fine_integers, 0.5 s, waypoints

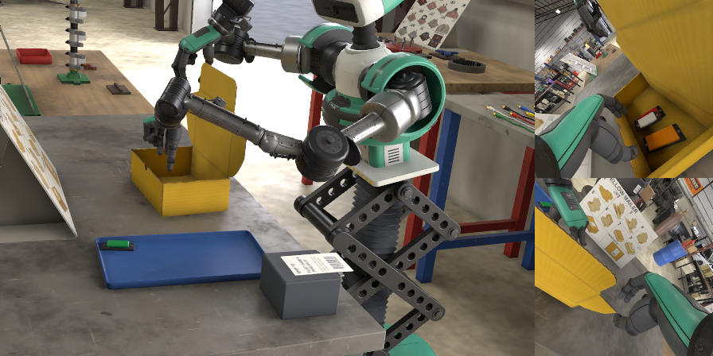R 476 -143 248, 1 -14 -99, 100 8 -1, 28, tips 15 26 124, 23 68 125, 6 69 125, -10 40 66, -21 40 59. L 591 76 116, -2 -14 -99, 6 99 -14, 62, tips 14 -9 124, 24 -85 126, 6 -86 125, -10 -40 66, -21 -39 60. Base. Camera 1019 1712 688, -36 -87 -34, -93 35 9
47566,-14275,24805,20634,22344,-1473,2782,1483,2564,12400,2328,6824,12510,649,6868,12498,-964,4038,6598,-2095,3958,5928,59077,7616,11562,-966,-31186,2220,6184,1444,-860,12434,2354,-8528,12555,623,-8560,12532,-958,-3979,6578,-2137,-3920,5959,0,0,0

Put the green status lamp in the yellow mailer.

47581,-14243,24826,20633,22342,-1474,2774,1470,2565,12398,2328,6805,12506,652,6848,12479,-968,4053,6600,-2159,3948,5869,65589,17751,11906,8011,-30470,1254,6270,1453,-811,12432,2351,-8563,12554,617,-8584,12529,-958,-4042,6603,-2141,-3935,5969,15,9,0
